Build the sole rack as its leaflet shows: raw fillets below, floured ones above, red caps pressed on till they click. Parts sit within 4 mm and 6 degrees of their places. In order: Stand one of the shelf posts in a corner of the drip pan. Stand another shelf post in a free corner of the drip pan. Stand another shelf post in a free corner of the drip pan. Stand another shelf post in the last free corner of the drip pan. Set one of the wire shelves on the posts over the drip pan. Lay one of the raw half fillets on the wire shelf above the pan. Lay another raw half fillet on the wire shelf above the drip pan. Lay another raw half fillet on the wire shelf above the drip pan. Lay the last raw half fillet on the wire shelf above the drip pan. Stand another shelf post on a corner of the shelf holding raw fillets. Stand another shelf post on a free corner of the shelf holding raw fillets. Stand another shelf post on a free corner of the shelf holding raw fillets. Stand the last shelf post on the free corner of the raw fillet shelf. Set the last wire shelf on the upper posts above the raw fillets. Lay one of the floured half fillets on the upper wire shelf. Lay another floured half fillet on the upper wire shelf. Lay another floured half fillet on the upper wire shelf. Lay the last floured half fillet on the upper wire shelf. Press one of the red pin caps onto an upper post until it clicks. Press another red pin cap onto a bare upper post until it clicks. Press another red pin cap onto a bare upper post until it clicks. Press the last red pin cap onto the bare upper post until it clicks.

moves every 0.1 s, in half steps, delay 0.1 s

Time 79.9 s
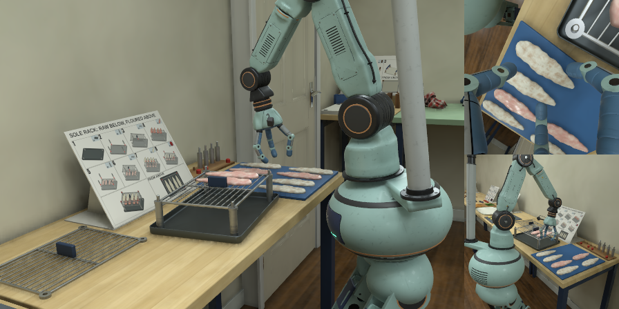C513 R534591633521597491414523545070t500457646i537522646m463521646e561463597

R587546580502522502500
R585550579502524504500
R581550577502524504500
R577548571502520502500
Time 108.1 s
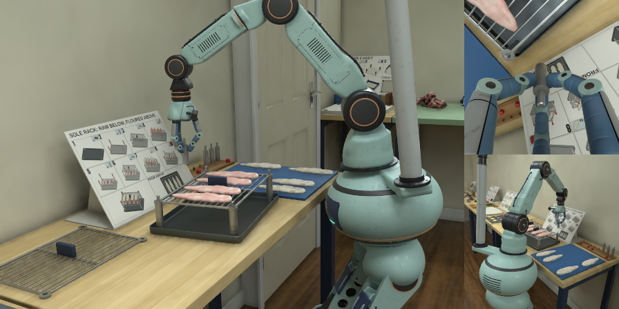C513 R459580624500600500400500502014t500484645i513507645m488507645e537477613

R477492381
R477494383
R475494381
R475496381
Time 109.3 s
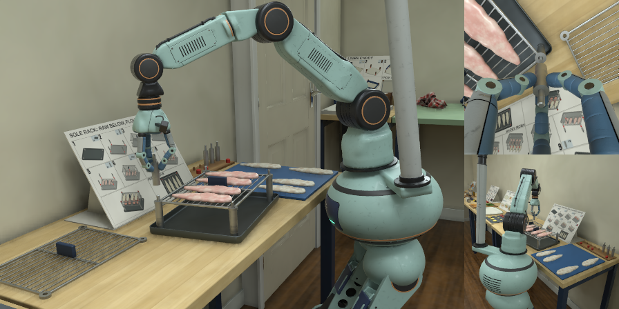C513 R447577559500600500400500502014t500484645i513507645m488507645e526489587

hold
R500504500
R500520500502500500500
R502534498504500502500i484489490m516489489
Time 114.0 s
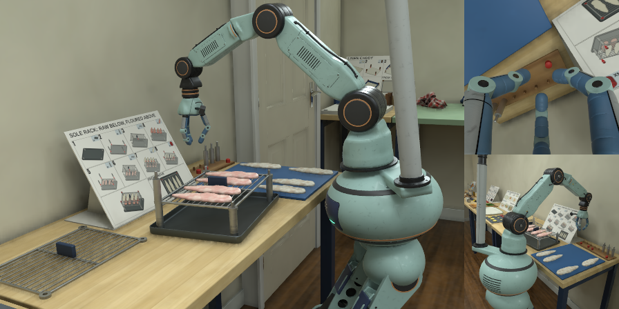C513 R464585679500600499400500502033t500475647i521512646m479512646e533486635

R517524623
R517524623
R515522621
R515522619
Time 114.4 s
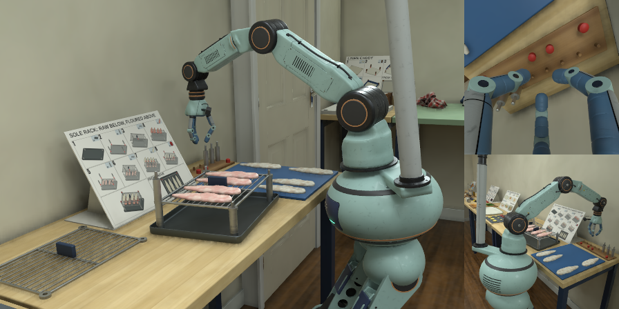C513 R468590706500600499400500502033t500475647i521512646m479512646e531497650

R514520601
R510516572
R504508540
R501502516
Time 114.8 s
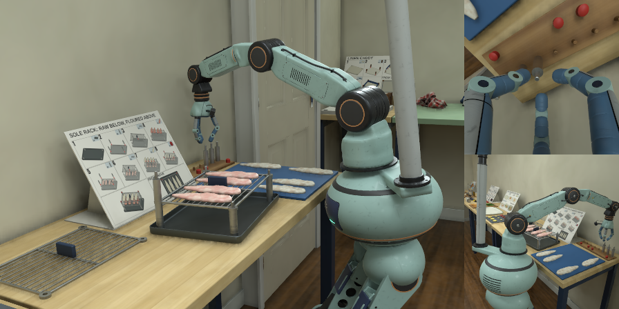C513 R470594725500600499400500503033t500475647i521512646m479512646e531512663

hold
R500500500
hold
R500508500
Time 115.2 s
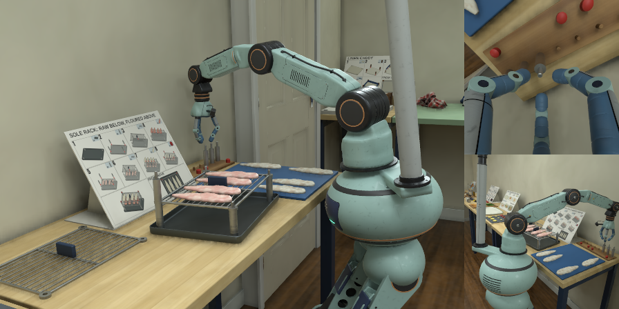C513 R471594726500600500400500503033t500475647i521512646m479512646e531514665

R502522502
R502538502
R502550502
R500552500t500502499i498499499m502499499
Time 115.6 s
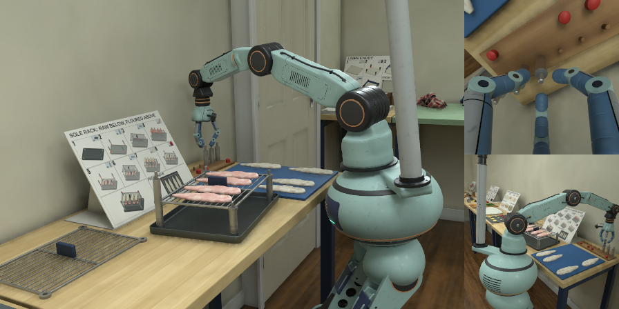C513 R471600726500600500400500503033t500475647i521512646m479512646e530516665

R500542500t500507497i492495497m508495497
R500528500t500503499i497499499m503499499
Rt500507498i491495497m508495497
Rt500498502i502502502m497502502
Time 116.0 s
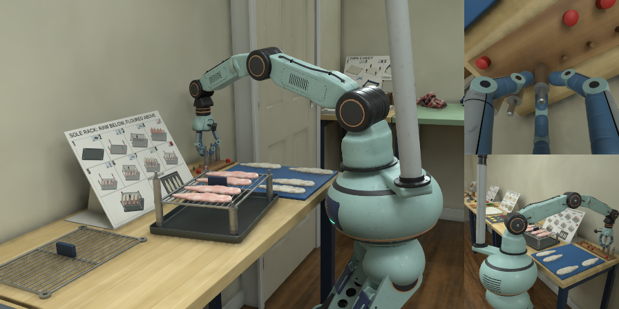C513 R471608726500600500400500503023t500480645i517509644m484509644e529519666

Rt500501500i498499500m502499500
Rt500506498i492496497m508496497
Rt500514494i483490491m517490491
Rt500497502i504502502m496502502
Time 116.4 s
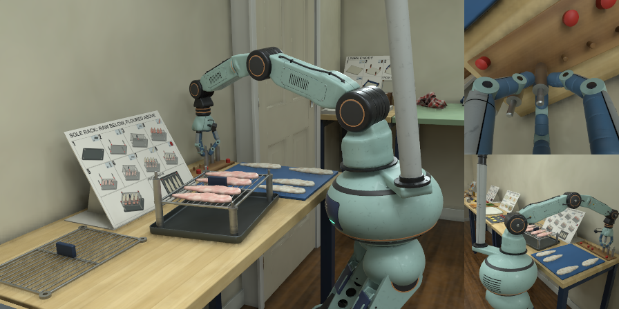C513 R471608726500600500400500503016t500482645i513508644m487508644e529519666

Rt500501500i498499500m501499500
Rt500508496i491494495m509495495
Rt500513493i483490490m516490490
Rm515491491
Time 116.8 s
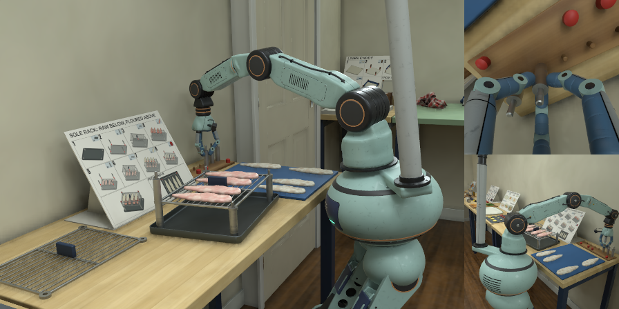C513 R471608726500600500400500503015t500483645i513507644m487508644e529519666

Rt500513495m515491492
hold
hold
R500472500t500512494m515491491
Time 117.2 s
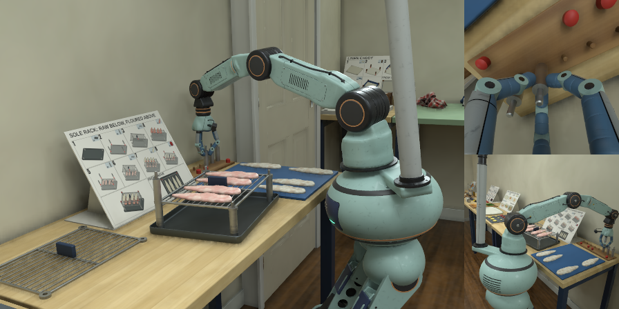C513 R471608726500600500400500503014t500483645i512507644m488507644e529519666

R500446492
R506436460
R511438421
R514446395
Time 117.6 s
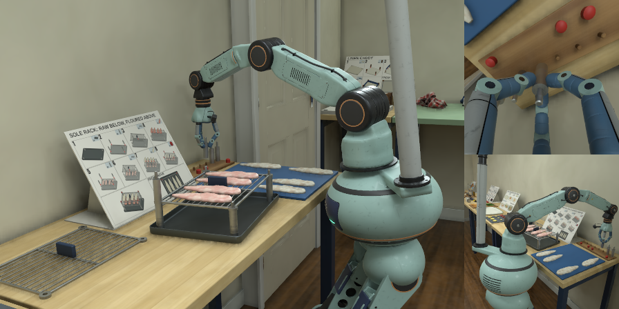C513 R472597721500600500400500503014t500483645i512507644m488507644e531511663

R515460383
R517470381
R517474381
R517476379
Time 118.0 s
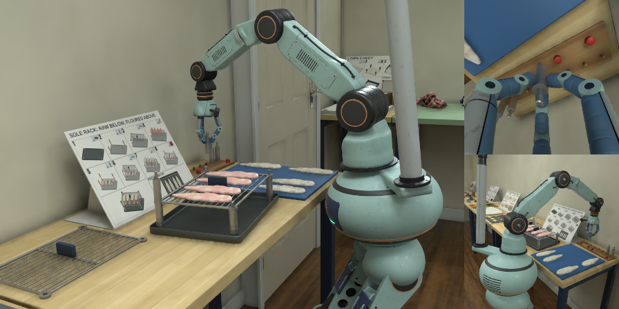C513 R475588696499600501400499503014t500483645i512507644m488507644e536490646

R515478379
R515480379
R517482379
R517482379
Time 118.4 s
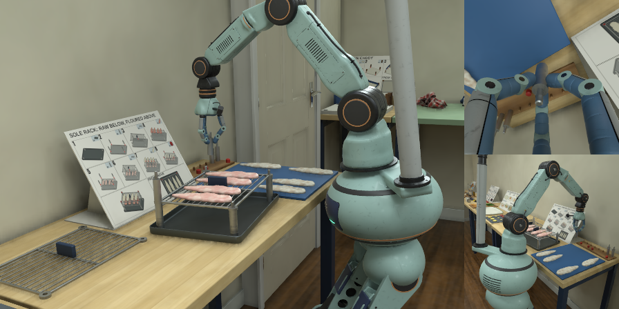C513 R479584669499600501400499503014t500483645i512507644m488507644e542477631

R515482381
R515484381
R515486379
R515486379
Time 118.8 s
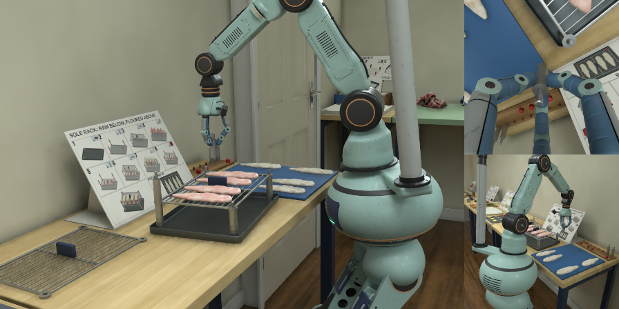C513 R482580643499600501400499503014t500483645i512507644m488507644e550469618

R517486377
R517488377
R515490377
R513490377
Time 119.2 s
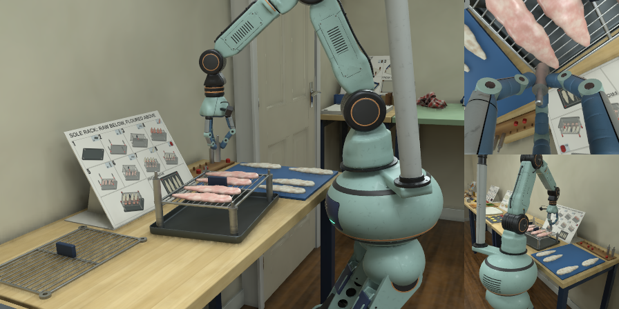C513 R486577616499600501400499503014t500483645i512507644m488507644e558465609

R513492377
R515494377
R515494377
R515496375
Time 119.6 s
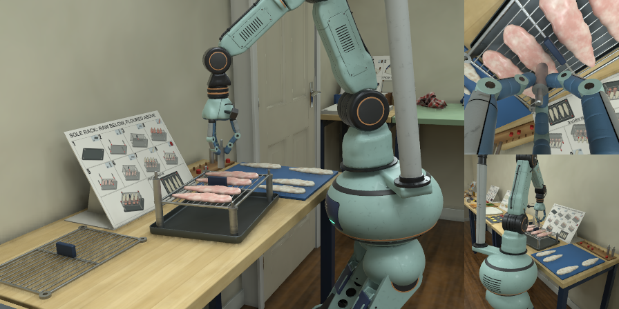C513 R489575590499600501400499502014t500483645i512507644m488507644e561463603

R515498377
R515502375
R513504375
R513504379
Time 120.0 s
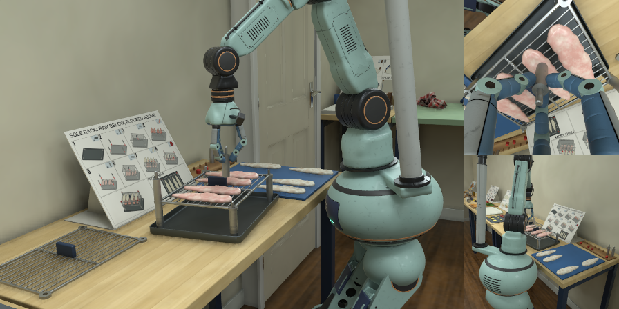C513 R493575563499600500400499502014t500483645i512507644m488507644e560464596

R512506389
R509506415
R507504444
R502502472
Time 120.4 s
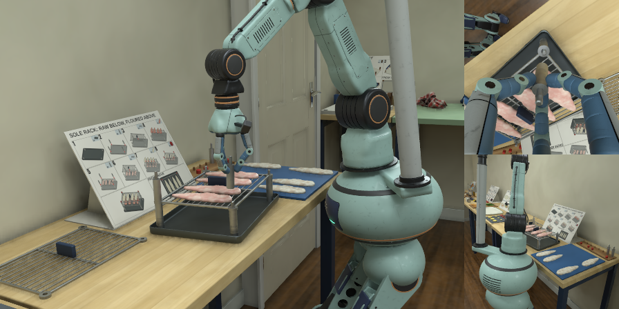C513 R496576542500600500400500502014t500483645i512507644m488507644e556467588

hold
Rt500513493m515490490
hold
R500504500
R500520496504500494500
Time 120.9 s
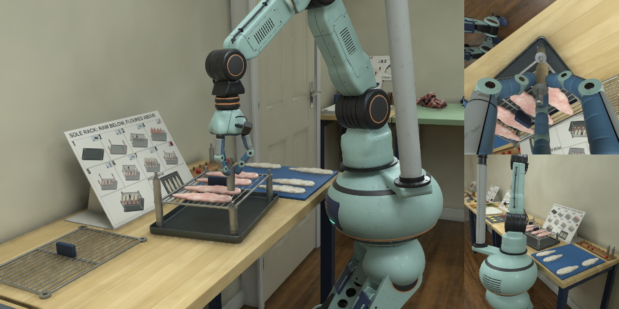C513 R496576540500600499400500502014t500483645i512507644m488507644e556468586

R498536494507500490500
R496532494
R500522498
R502516502
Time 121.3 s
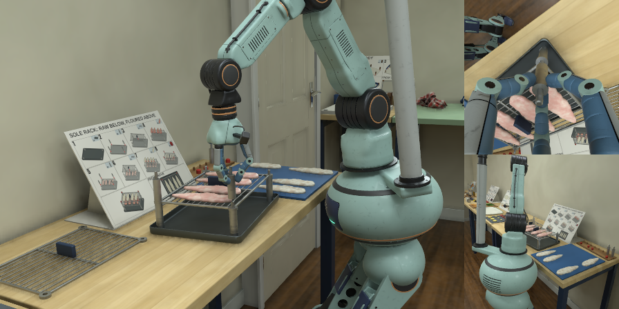C513 R496582539504600503400504503014t500483645i512507644m488507644e551471583

R500518502
R498520500
R500520500
R500514500
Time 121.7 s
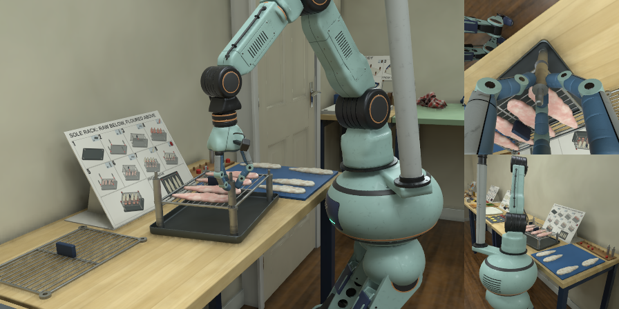C513 R496586539504600503400504503014t500483645i512507644m488507644e549472582

hold
Ri486491492
hold
Rt500510495i489493494m511492493
Rt500503498i496498498m504497498
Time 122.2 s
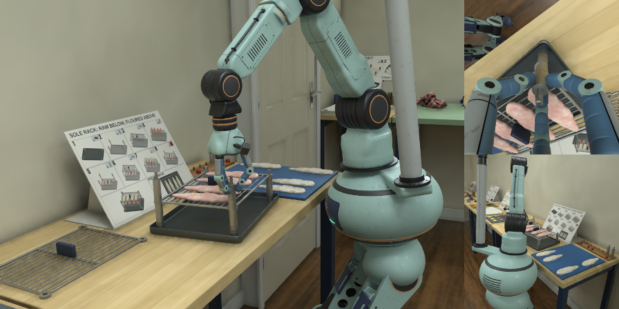C513 R496588539504600503400504503014t500483645i512507644m488507644e549473581

Rt500499500i501501500m499501500
Rt500497500i503502500m497502500
Rt500496500i504502500m496502500
Ri503502500m497502500
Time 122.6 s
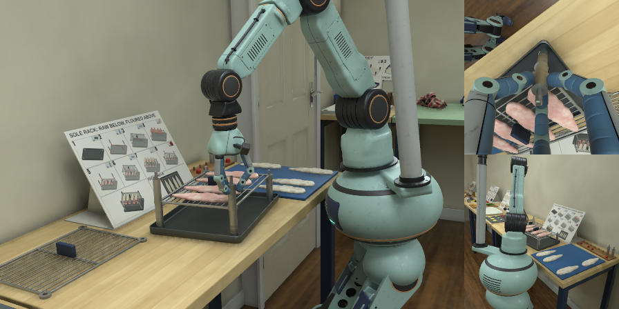C513 R496588539504600503400504503019t500480645i514508644m486508644e549473581

Ri503502500m497502500
Rt500498500i503502501m497502501
Rt500498501i504502502m496502502
Rt500498501m496502502
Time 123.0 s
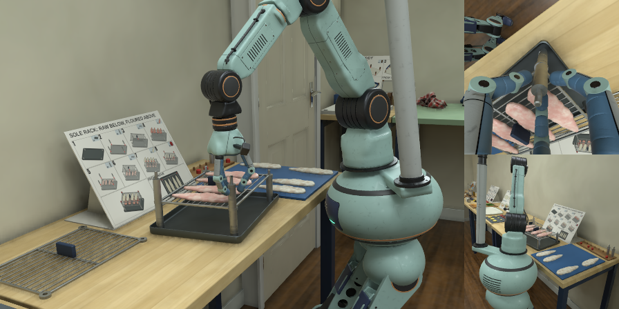C513 R496588539504600503400504503027t500477645i518510645m482510645e549473581

R500496500t500498501i503502501
R500486500
R500470500
R502448500
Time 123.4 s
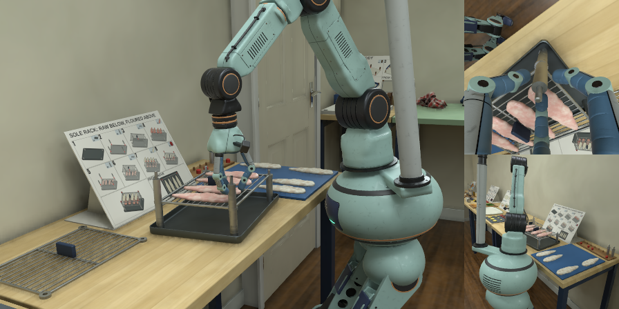C513 R496586539504600503400504503033t500475646i521512646m479512646e549472582

R500432508
R487448549
R473472594
R467494616
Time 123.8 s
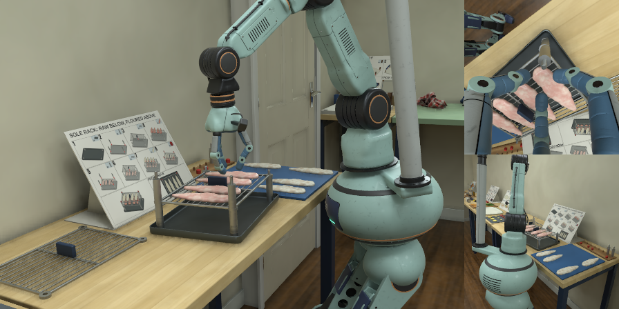C513 R494574546504600502400504502033t500475646i521513646m479512646e554468587

R469506620
R473512620
R477516624500500502500
R481516625
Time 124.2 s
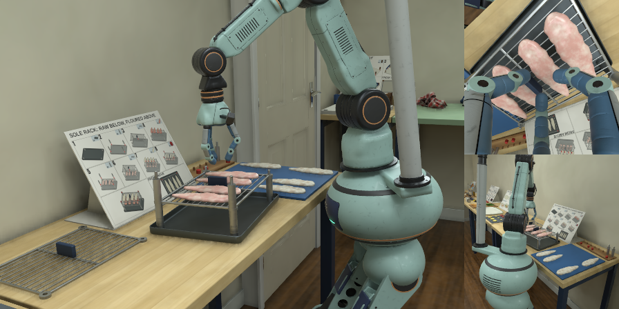C513 R487575573504600502400504503033t500475646i521513646m479512646e555466596

R485514625
R487514623
R487516625
R489516627500500502500
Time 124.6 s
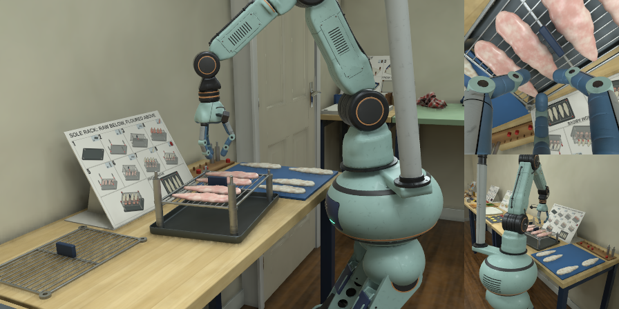C513 R484578600503600501400503502033t500475646i521513646m479512646e555466603

R489516627
R489516627
R489516627
R491514625502500502500
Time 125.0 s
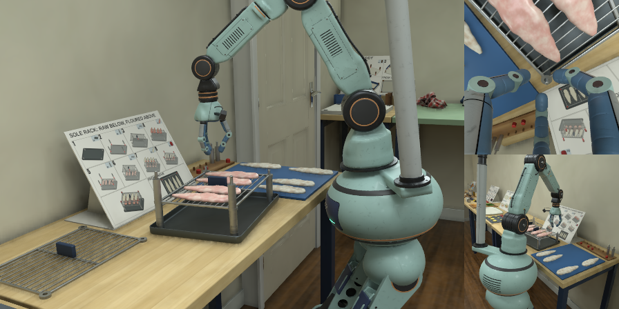C513 R482582628503600500400503502033t500475646i521513646m479512646e551468611

R491516625
R491516627
R491516629
R491514627500500502500
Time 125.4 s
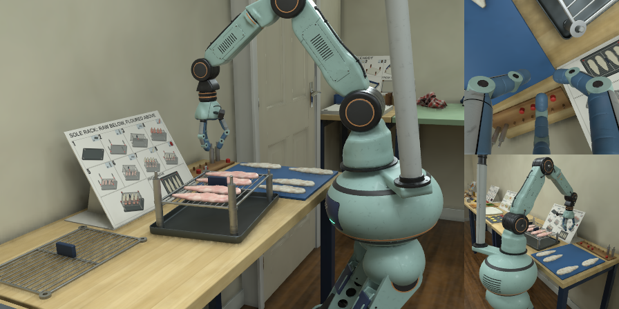C513 R480585655502600500400502502033t500475646i521513646m479512646e545473622

R491516627
R491516629
R493516627
R493516625502500502500
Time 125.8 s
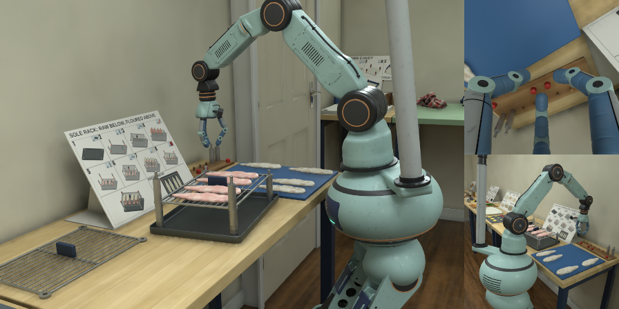C513 R478588683502600499400502502033t500475646i521513646m479512646e540481636

R493516629
R493514629500500502500
R491516627
R493516621
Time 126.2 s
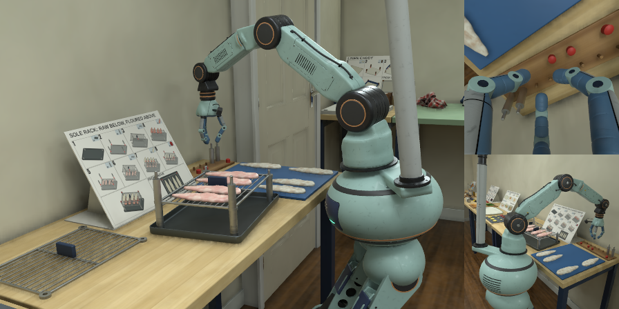C513 R477591711501600499400501502033t500475646i521513646m479512646e535494652

R495514615502500502500
R495510588
R495508558
R498504528
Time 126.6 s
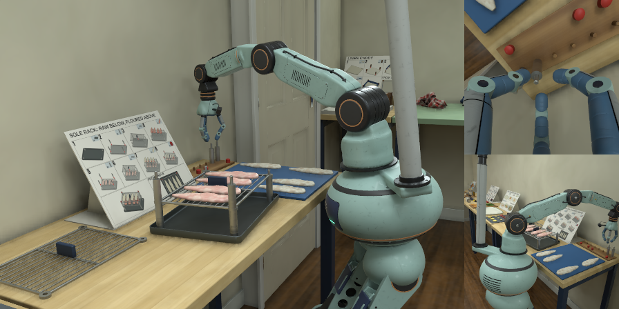C513 R476594732500600499400500502033t500475646i521513646m479512646e533514667

R498502508
hold
hold
R502514502
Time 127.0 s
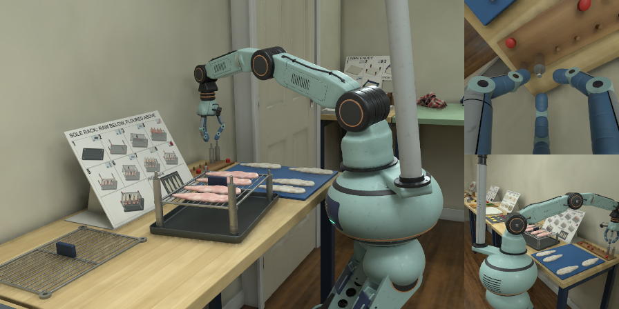C513 R476594735500600500400500502033t500475646i521513646m479512646e533519670

R504530504
R502544502
R500552500t500501500
R500548500t500504499i495497498m505497498
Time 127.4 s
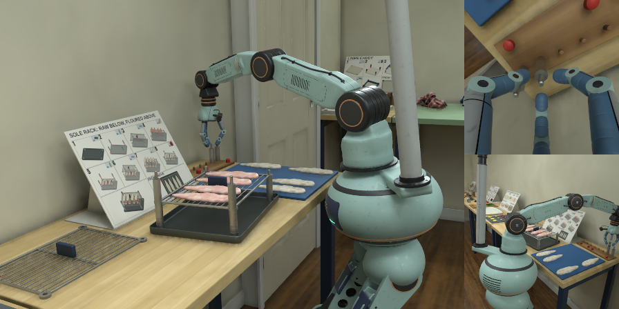C513 R476601735500600500400500502033t500475646i521513646m479512646e533521670

R500536500t500503500i498498500m502499500
R500520500t500505498i493496497m507496497
Rt500500501i500500501m499500501
Rt500504499i495497498m506497498
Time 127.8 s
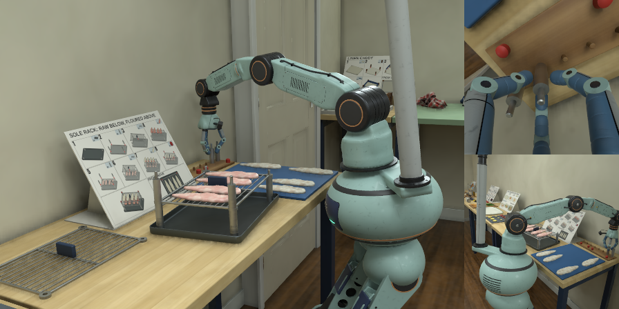C513 R476608735500600500400500502024t500480645i517510645m483510645e532524671

Rt500502501i500500502m501500502
Rt500503500m501500501
Rt500504499i496497499m504497499
Rt500503501i498499501m503498501
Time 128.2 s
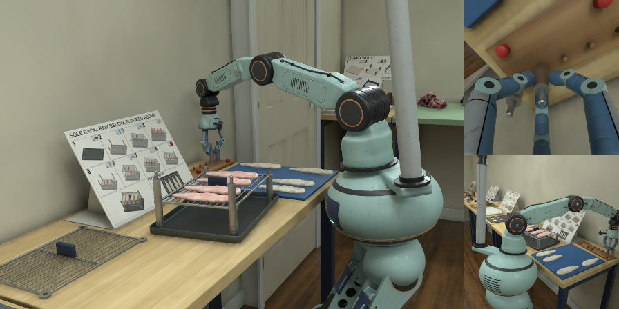C513 R476608735500600500400500502021t500482646i516510646m485509646e532524671

Rt500503501i497498501
Rt500502499i496498498m503498498
Rt500508495i488493493m511494493
Rt500514491i481489487m518490487
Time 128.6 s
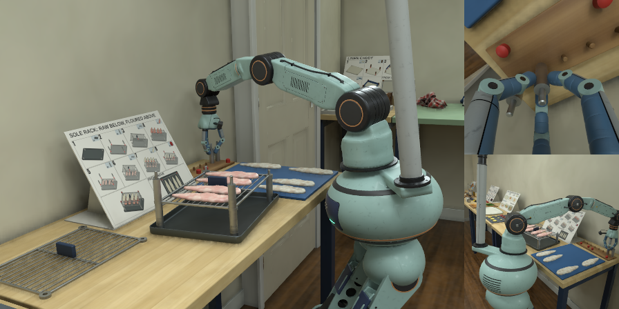C513 R476608735500600500400500502017t500483647i515508646m486508646e532524671

hold
Rt500513493i483490489m517491489
Rm516491490
hold
hold
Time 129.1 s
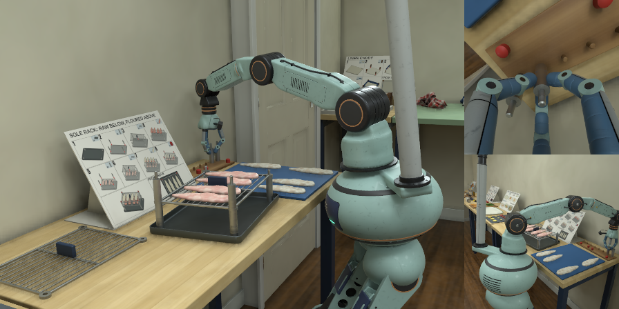C513 R476608735500600500400500502014t500485645i514507645m488507645e532524671

R500472500
R500446492
R499444456
R499456414
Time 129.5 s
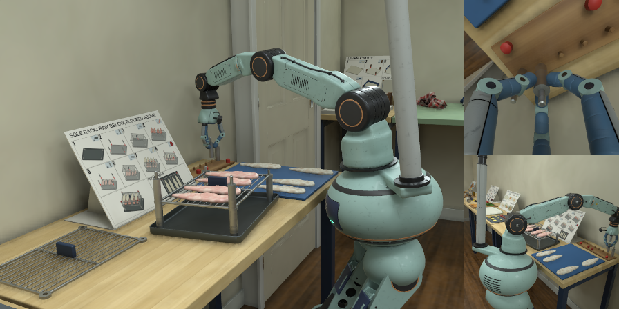C513 R476601733500600500400500502014t500485645i514507645m488507645e533520670

R500462390
R499468386
R499472386
R499474386
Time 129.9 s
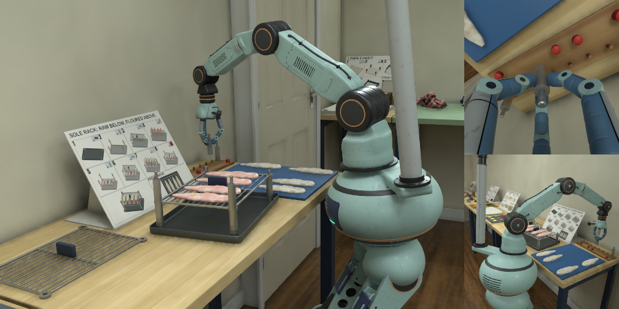C513 R476593710500600500400500502014t500485645i514507645m488507645e534498656

R499474384
R497476386
R497476384
R497476386
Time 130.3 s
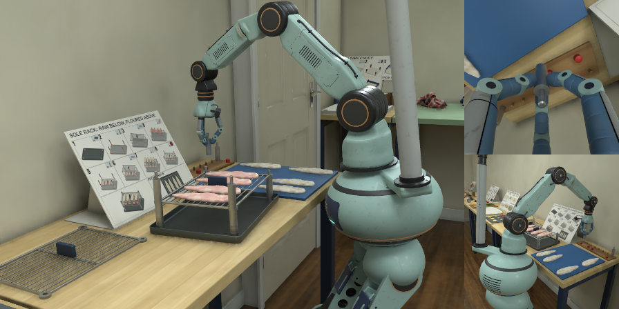C513 R476587685500600500400500502014t500485645i514507645m488507645e538484640

R499476386
R499476384
R497476386
R497476386
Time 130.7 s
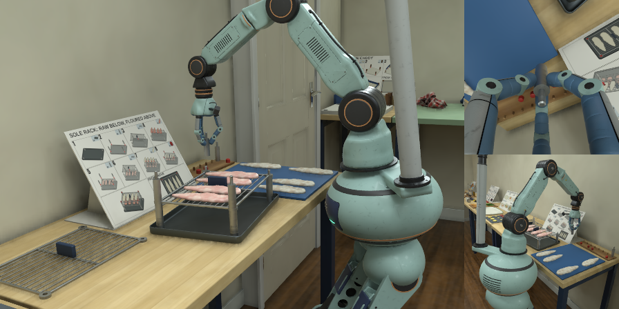C513 R475582660500600500400500502014t500485645i514507645m488507645e543475627

R498478390
R498480400
R498486424
R497490452
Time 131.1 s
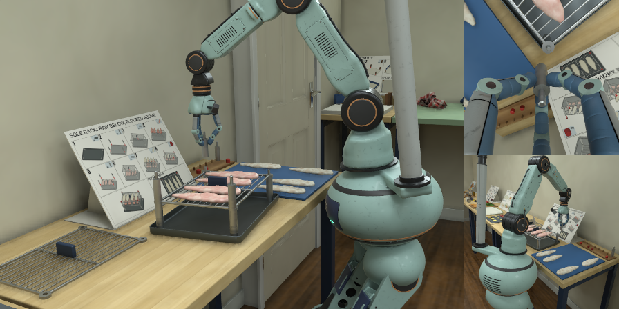C513 R475578637500600500400500502014t500485645i514507645m488507645e548470616

R499496478m515490490
R500498494
hold
hold
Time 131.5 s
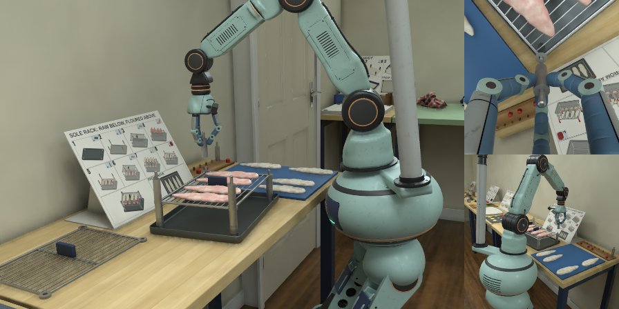C513 R475577633500600500400500502014t500484645i513507645m487507645e549469614

R500520498498500500500
R502538496
R502536498
R500520498
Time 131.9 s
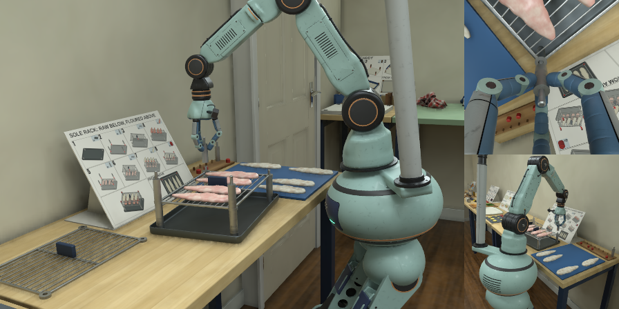C513 R475582632500600499400500502014t500484645i513507645m487507645e547471615

R500516500
R500516500
R500520500
R500520500
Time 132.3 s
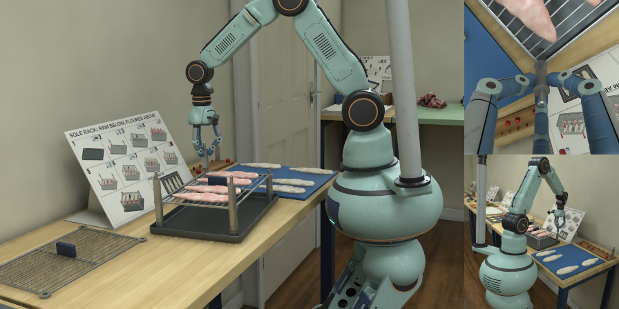C513 R475586632500600499400500502014t500484645i513507645m487507645e545472615

R500514500
hold
hold
hold
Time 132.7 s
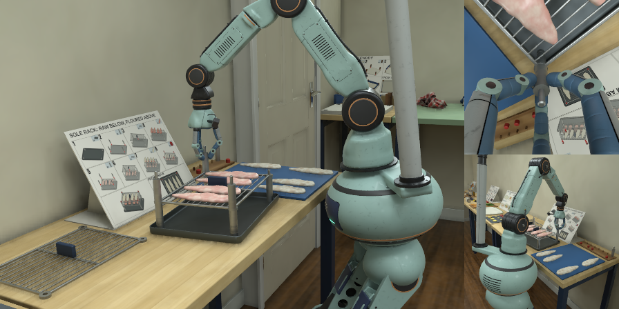C513 R475588632500600499400500502015t500484645i514507645m487507645e544473615

Rt500510495i487493493m512493493
Rt500503499i496497498m504497498
Rt500499500i501500500m499500500
Rt500497500i503502500m497502500
Rt500495500i504503500m496502500
Rt500493500i506504500m493504500
Rt500494501i505503501m494504501
hold
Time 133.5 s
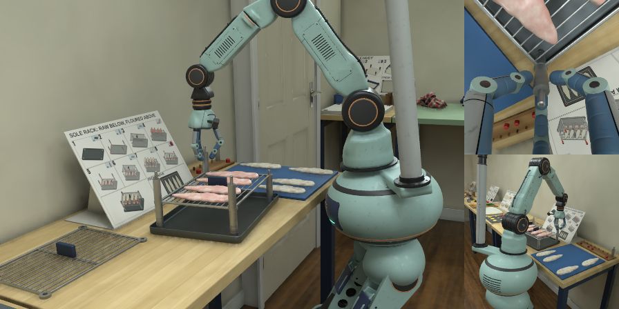C513 R475588632500600499400500502027t500477646i519511645m482510645e544473615

Ri502501501m498502501
hold
R500498500
R500486500
R500468500
